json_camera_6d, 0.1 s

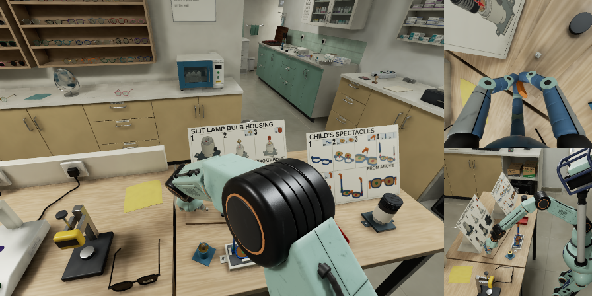R -109 213 770, -2 49 87, 3 87 -49, 2, tips 0 -7 145, 9 4 146, -9 4 146. Base. Camera 659, 0 -83 -56
{"arm": {"position": [-0.109, 0.213, 0.770], "rotation": [1.000, -0.015, 0.026, 0.025, 0.874, -0.485], "gripper": 0.002, "thumb": [0.000, -0.007, 0.145], "index": [0.009, 0.004, 0.146], "middle": [-0.009, 0.004, 0.146]}, "base": [0.000, 0.000, 0.000]}

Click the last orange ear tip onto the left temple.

{"arm": {"position": [-0.109, 0.205, 0.764], "rotation": [1.000, -0.015, 0.026, 0.025, 0.874, -0.485], "gripper": 0.003, "thumb": [0.000, 0.005, 0.138], "index": [-0.010, -0.005, 0.134], "middle": [0.011, -0.006, 0.134]}, "base": [0.000, 0.000, 0.000]}
